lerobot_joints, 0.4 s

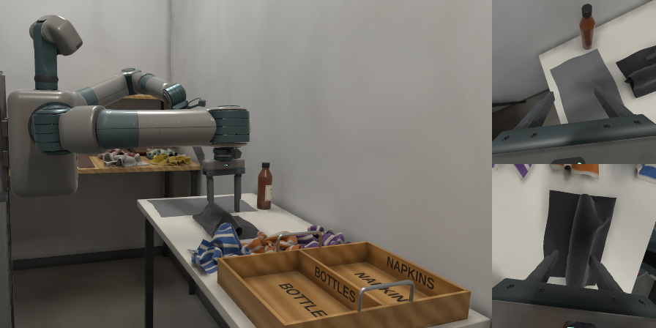R joints 95 30 -98 107 -90 83 -11, 576 -111 54, 4 -1 -100, -100 3 -4, 77. L joints 115 42 -106 124 80 -76 67, 592 184 180, 43 -1 -90, -25 -96 -11, 100. Torso joints 608. Base. Camera 32 -1506 445, 40 90 -16, 92 -40 4
{"right_j1.pos": 94.8, "right_j2.pos": 30.1, "right_j3.pos": -98.3, "right_j4.pos": 107.4, "right_j5.pos": -90.4, "right_j6.pos": 83.1, "right_j7.pos": -11.2, "right_grip.pos": 60, "left_j1.pos": 114.8, "left_j2.pos": 42.5, "left_j3.pos": -105.9, "left_j4.pos": 124.2, "left_j5.pos": 80.5, "left_j6.pos": -76.4, "left_j7.pos": 67.3, "left_grip.pos": 78, "t1.pos": 608.3, "forward.pos": 0.0, "left.pos": 0.0, "turn_left.pos": 0.0}

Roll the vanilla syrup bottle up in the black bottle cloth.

{"right_j1.pos": 95.7, "right_j2.pos": 31.7, "right_j3.pos": -102.4, "right_j4.pos": 123.0, "right_j5.pos": -112.4, "right_j6.pos": 81.6, "right_j7.pos": 6.3, "right_grip.pos": 59, "left_j1.pos": 114.8, "left_j2.pos": 42.5, "left_j3.pos": -105.9, "left_j4.pos": 124.2, "left_j5.pos": 80.4, "left_j6.pos": -76.4, "left_j7.pos": 67.3, "left_grip.pos": 78, "t1.pos": 608.4, "forward.pos": 0.1, "left.pos": 0.0, "turn_left.pos": 0.0}
